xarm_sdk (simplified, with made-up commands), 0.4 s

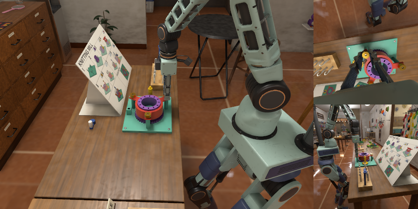R 236 -319 959, 0 0 -100, 23 97 0, 24. Base. Camera 532 463 1573, -24 -74 -63, -95 30 0
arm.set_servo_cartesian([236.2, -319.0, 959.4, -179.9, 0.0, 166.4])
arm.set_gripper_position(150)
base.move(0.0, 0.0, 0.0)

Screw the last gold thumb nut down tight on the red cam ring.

arm.set_servo_cartesian([235.8, -318.9, 959.6, -179.9, -0.3, 199.5])
arm.set_gripper_position(242)
